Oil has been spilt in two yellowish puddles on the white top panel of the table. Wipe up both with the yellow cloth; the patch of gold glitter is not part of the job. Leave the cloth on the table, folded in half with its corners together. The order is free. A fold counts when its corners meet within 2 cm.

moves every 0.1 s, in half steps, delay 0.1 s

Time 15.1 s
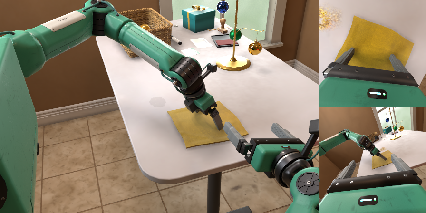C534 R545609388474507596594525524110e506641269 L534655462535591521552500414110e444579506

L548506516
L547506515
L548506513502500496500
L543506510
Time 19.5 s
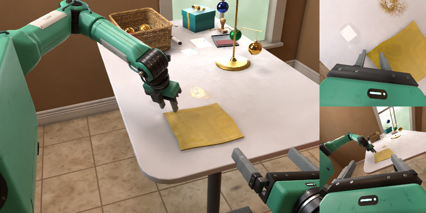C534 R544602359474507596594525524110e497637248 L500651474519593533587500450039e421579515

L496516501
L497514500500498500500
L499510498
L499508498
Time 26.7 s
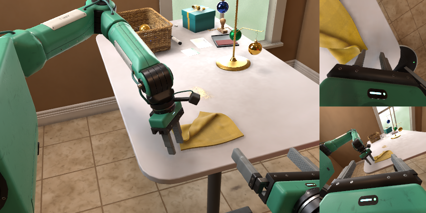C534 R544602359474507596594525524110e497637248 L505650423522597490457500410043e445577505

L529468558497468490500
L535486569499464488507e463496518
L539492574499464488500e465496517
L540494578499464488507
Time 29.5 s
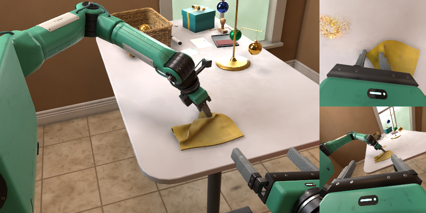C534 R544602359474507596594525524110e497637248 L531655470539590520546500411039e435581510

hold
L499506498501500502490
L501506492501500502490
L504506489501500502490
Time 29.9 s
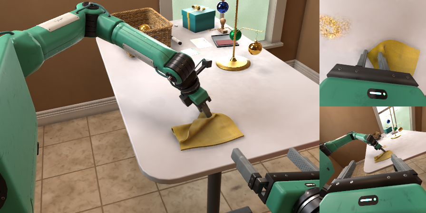C534 R544602359474507596594525524110e497637248 L531655470539590520547500411029e435581510

L503504488498500501490
L503504488498500501490
L503504488501500502491
L503504490501500502494
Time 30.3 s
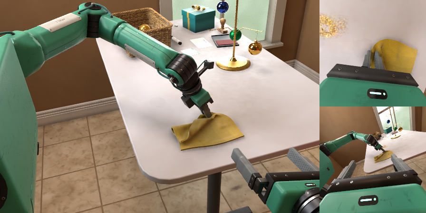C534 R544602359474507596594525524110e497637248 L532655468539590520547500412010e437582509

L501504494500502500495
hold
hold
L502476493500494500500
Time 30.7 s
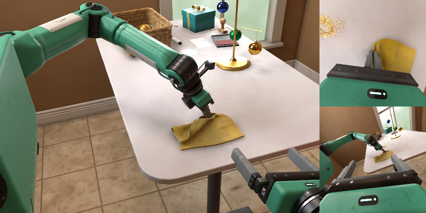C534 R544602359474507596594525524110e497637248 L532655467539590520546500411004e439582508

L505454484498486501490
L518438468500480500500
L531436451501476502500
L544454439501474502500e583482451
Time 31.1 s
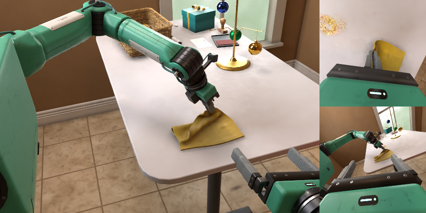C534 R544602359474507596594525524110e497637248 L535645462536590524556500417004e443579507

Re502500503 L550480431500474500500e589490439
L550508437502476499500e584506438
L544530446502476499500e575520437
L532540463500478500500
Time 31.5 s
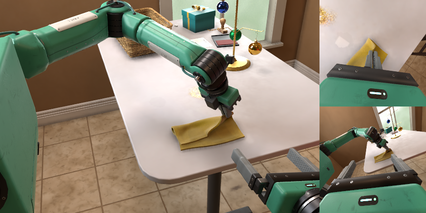C534 R544602359474507596594525524110e497637248 L546643448530590531570501429004e460577495

L519542478500482500500
L507524492499490498500
L499508498
hold
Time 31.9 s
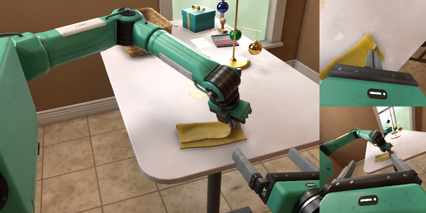C534 R544602359474507596594525524110e497637248 L550650444527590533577500437004e468582487

hold
L503506488502498499500
L507514477502498499512
L505508481
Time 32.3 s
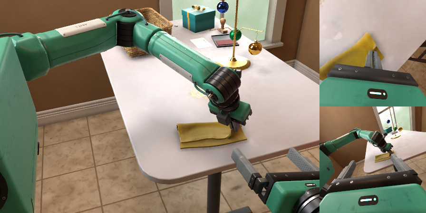C534 R544602359474507596594525524110e497637248 L551652442527590534577500437004e469582487

L504496492500500500527
L503488498498500501500
L505488496497500502500
L514492489494500505500
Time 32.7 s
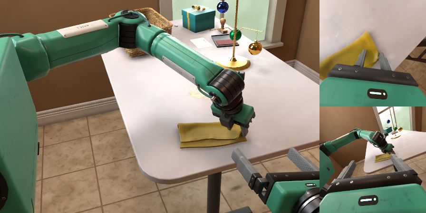C534 R544602359474507596594525524110e497637248 L552651440527590533578500437040e471583484

L525496483489500509500
L530498477486500511500
L529500478486500511500
L527502476487500510500
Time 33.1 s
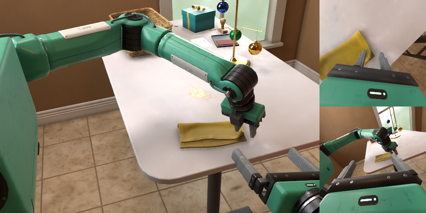C534 R544602359474507596594525524110e497637248 L558651436520595525578500437040e474584481

L524508479489500509500
L516514485492500506500
L510518493495500504500
L503514498
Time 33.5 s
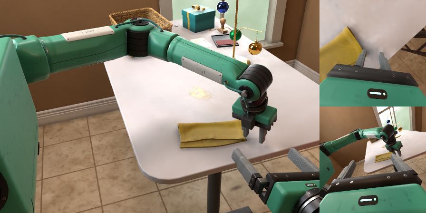C534 R544602359474507596594525524110e497637248 L563653433514597519578501437040e479586475

L500508500
L497500500
L497496500
L497484502
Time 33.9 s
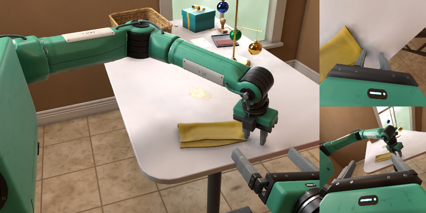C534 R544602359474507596594525524110e497637248 L563654432514597518578501437040e479587474

L495472504499500498504
L489464509
L480466513500500500506
L468476517
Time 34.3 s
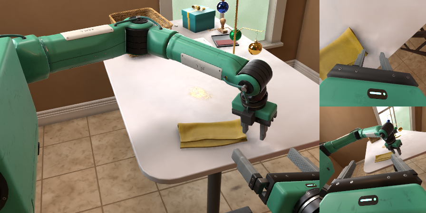C534 R544602359474507596594525524110e497637248 L562649433514597518578500437050e478585476

L461486515
L473494511
hold
L497498500
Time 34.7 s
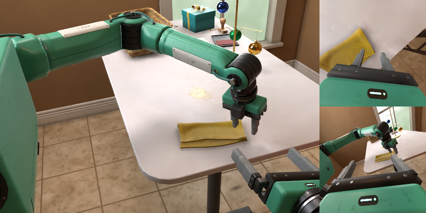C534 R544602359474507596594525524110e497637248 L556647436514597518578500437050e474583481

hold
L496498501500500500482
L483506508
L475514514
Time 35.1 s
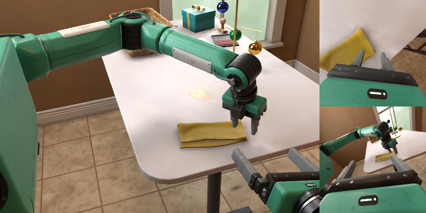C534 R544602359474507596594525524110e497637248 L555647436514597518578500437040e474583481

L483524511
L496530501
L500528497
L499518498499502498500e505508494
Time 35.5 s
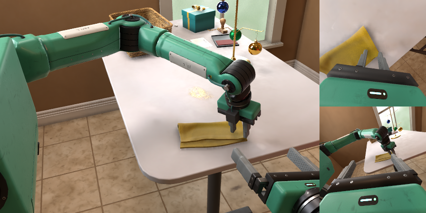C534 R544602359474507596594525524110e497637248 L553653437514597518578500437032e472586483

L498510501e500500500
L497506502500500500490
L497504502
L494502502500500500490
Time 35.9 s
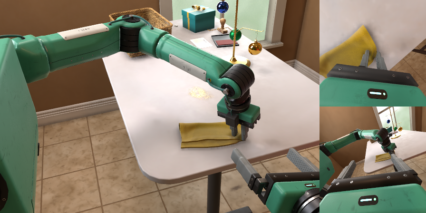C534 R544602359474507596594525524110e497638248 L553655437514597518577500437022e472586483

L492502503500500500490
L492502503
L494500502
L497496502500500500506
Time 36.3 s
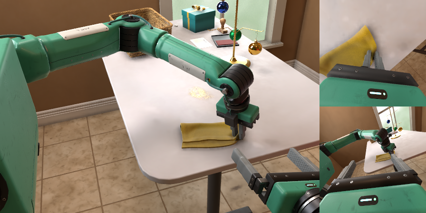C534 R544602359474507596594525524110e497638248 L552655438514597518577500437012e471586484

L497490502
L498484501
hold
L497494500
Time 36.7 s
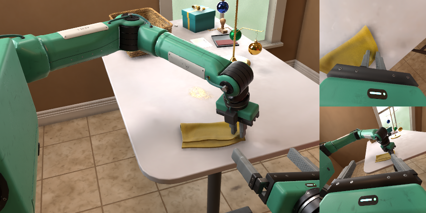C534 R544602359474507596594525524110e497638248 L552653438514597518577500437018e471585484

hold
hold
L490472503502508496510
L481448502505518494515
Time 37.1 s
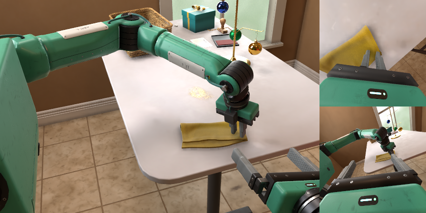C534 R544602359474507596594525524110e497638248 L552652438515597518577500436018e471585484

L473450501505526494500
L469472496505532494503
L466484496502536493500
L467488493501538494503
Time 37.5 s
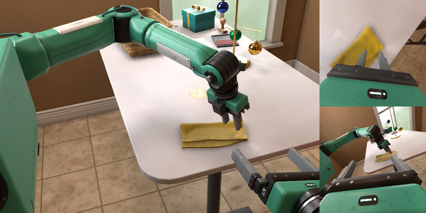C534 R544602359474507596594525524110e497638248 L546644437524596518562499421036e466580490

L463490491504538495500
L460492490504538495504
L458492492502536493500
L458494492501538494500
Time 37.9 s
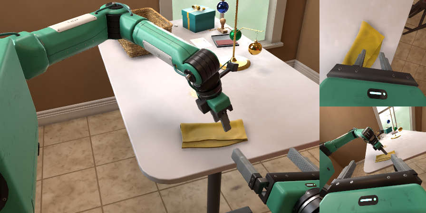C534 R544602359474507596594525524110e497638248 L538642436532594512537499407043e459579496

L457498493502538496500e465494527
L458500494500538497504
L456500496500538497500
L455504497500538500500
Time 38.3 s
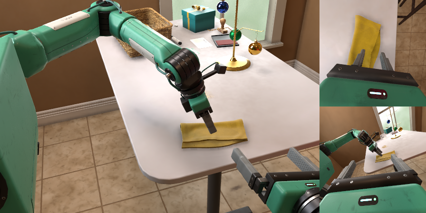C534 R544602359474507596594525524110e497637248 L529641434537593503509499400047e451578502

L455506497500538500500
L455506497500538500500
L453508498498538501500
L456508499498538501504
